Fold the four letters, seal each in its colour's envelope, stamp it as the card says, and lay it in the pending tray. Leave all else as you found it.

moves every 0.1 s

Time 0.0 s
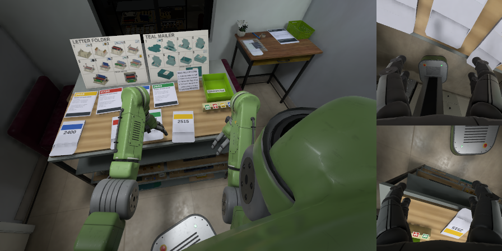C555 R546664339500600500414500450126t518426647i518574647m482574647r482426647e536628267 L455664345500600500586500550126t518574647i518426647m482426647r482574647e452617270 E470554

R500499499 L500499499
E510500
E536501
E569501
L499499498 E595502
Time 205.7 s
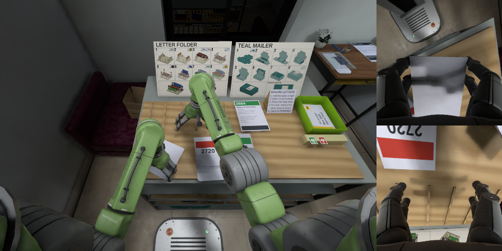C555 R504660359489599502402489485126t519426646i518574646m482574647r482426646e535606284 L470666306498600493411502546096t518557647i518445647m482448647r482552647e449616238 E500555

R476502514497527494500 L495502481500492499500
R478502513498525494500 L498502490500496500500
R481501511498521495500 L499501496
R486500507499516497500 L500500498499500500500
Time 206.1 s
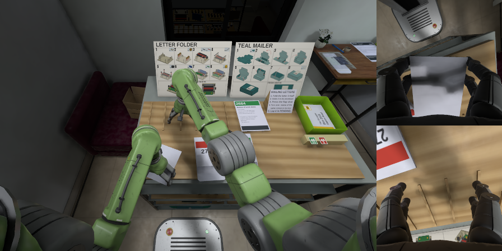C555 R495661365499600500403499524126t519426646i518574646m482574647r482426646e527599293 L469667301499600494408502539096t518557647i518445647m482448647r482552647e448615232 E500555

R491499504500510498500
R496500501500505499500
hold
hold
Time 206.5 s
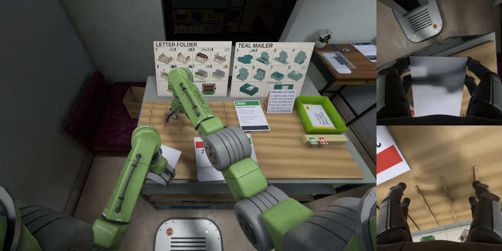C555 R493662366500600499405500530126t519426646i518574646m482574647r482426646e524597296 L469667301500600493408503539096t518557647i518445647m482448647r482552647e448615232 E500555

hold
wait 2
R501499500 L501500500
R501500500
hold
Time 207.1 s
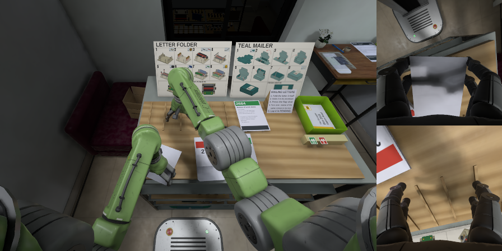C555 R493662366500600500405500530126t519426646i518574646m482574647r482426646e525597296 L469667301500600493408503539096t518557647i518445647m482448647r482552647e448615233 E500555

hold
R501499499
hold
B499497502
B497490507
B493479514
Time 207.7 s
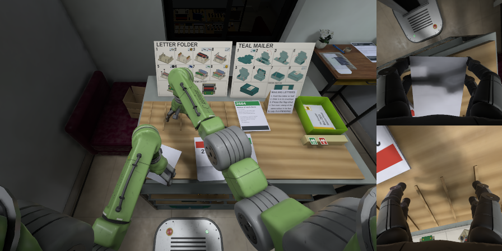C555 R494662366500600500405500530126t519426646i518574646m482574647r482426646e526598295 L470667301500600493408503539096t518557647i518445647m482448647r482552647e449615232 E500555

B490468522
B487458529
B484449534
B482442539
